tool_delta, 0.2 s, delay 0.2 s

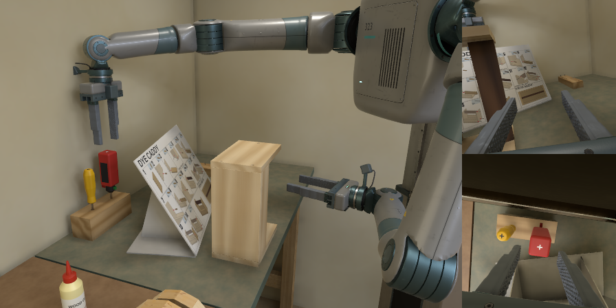R -374 268 1016, -1 100 -1, 35 1 94, 62. L 205 402 990, -82 1 58, 58 0 82, 76. Base. Camera 538, 0 30 95, 100 0 0

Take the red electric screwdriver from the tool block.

R506501507499501498500 L500500500
